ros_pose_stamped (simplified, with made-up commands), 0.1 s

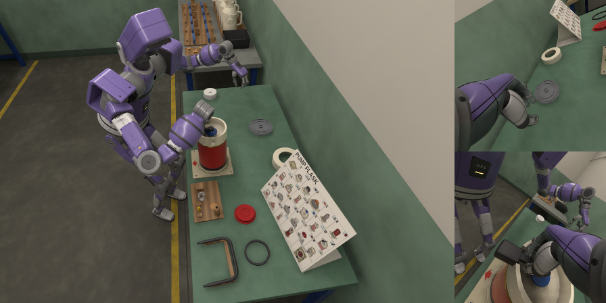R 367 -24 260, -1 -1 -100, -45 89 -1, 11, tips 15 32 124, 24 58 126, 7 59 125, -10 43 56. L 399 430 231, 0 0 -100, -98 18 0, 25, tips 15 -27 124, 24 -67 126, 6 -66 125, -10 -40 66. Base. Camera 811 -833 1122, -24 62 -75, 93 36 0
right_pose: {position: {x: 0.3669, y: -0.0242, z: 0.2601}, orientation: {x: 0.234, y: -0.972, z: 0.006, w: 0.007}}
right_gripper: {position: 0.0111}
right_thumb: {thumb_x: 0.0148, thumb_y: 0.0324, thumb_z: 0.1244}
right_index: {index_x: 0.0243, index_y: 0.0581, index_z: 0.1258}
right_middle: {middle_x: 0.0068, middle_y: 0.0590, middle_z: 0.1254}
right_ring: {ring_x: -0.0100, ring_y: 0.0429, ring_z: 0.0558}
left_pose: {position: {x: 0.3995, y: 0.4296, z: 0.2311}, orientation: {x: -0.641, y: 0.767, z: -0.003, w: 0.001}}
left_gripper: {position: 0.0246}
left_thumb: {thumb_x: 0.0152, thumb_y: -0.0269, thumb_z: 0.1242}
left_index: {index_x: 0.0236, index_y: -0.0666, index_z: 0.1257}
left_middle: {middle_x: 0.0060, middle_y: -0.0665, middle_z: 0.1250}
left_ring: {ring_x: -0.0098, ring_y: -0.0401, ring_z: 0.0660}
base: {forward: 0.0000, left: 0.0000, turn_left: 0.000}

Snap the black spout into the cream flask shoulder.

right_pose: {position: {x: 0.3674, y: -0.0243, z: 0.2547}, orientation: {x: 0.233, y: -0.972, z: 0.006, w: 0.007}}
right_gripper: {position: 0.0000}
right_thumb: {thumb_x: 0.0178, thumb_y: 0.0484, thumb_z: 0.1194}
right_index: {index_x: 0.0225, index_y: 0.0496, index_z: 0.1229}
right_middle: {middle_x: 0.0059, middle_y: 0.0529, middle_z: 0.1226}
right_ring: {ring_x: -0.0100, ring_y: 0.0429, ring_z: 0.0557}
left_thumb: {thumb_x: 0.0152, thumb_y: -0.0270, thumb_z: 0.1242}
left_ring: {ring_x: -0.0098, ring_y: -0.0401, ring_z: 0.0661}
base: {forward: -0.0002, left: 0.0001, turn_left: 0.000}
